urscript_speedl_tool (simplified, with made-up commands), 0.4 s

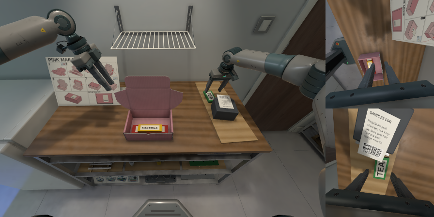R 334 528 653, -2 98 21, -99 0 -10, 82. L -250 357 480, 31 95 0, 0 0 100, 36. Base. Head 0 47. Camera 604, 0 73 68, 100 0 0

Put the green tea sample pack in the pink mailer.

right: speedl(in_tool([0.011, 0.005, 0.056, 0.00, 0.00, -0.01]), a=5)
right: rq_move(92)
left: speedl(in_tool([0.000, 0.001, 0.000, 0.00, 0.00, 0.00]), a=5)
left: rq_move(184)
set_base([0.000, 0.000, 0.000])
set_head([0.00, 0.00])
